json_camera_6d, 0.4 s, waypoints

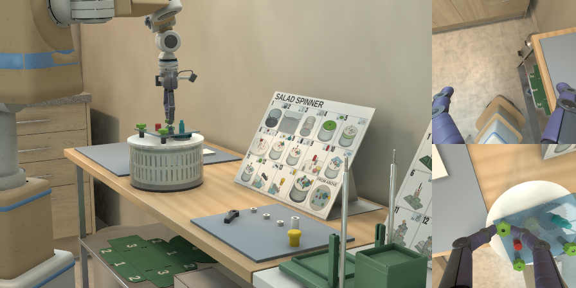R -142 -77 1920, 1 98 21, 23 20 -95, 18, tips 0 -19 145, 0 16 146. L -638 -163 2010, -15 78 60, 94 -8 34, 126, tips 0 95 133, 0 -94 134. Base. Camera 500, -1 -98 -21
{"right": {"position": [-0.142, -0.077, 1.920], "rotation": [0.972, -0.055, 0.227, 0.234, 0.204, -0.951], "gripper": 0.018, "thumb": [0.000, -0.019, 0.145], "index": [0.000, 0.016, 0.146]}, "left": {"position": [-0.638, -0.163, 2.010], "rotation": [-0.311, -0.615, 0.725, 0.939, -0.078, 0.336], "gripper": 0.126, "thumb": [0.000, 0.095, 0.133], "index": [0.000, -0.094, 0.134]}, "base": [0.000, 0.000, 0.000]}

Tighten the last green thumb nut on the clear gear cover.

{"right": {"position": [-0.142, -0.077, 1.919], "rotation": [0.787, 0.122, -0.604, -0.616, 0.171, -0.769], "gripper": 0.003, "thumb": [0.000, -0.006, 0.140], "index": [0.000, -0.004, 0.137]}, "left": {"position": [-0.638, -0.163, 2.010], "rotation": [-0.318, -0.605, 0.730, 0.936, -0.076, 0.345], "gripper": 0.126, "thumb": [0.000, 0.095, 0.133], "index": [0.000, -0.095, 0.133]}, "base": [0.000, 0.000, 0.000]}
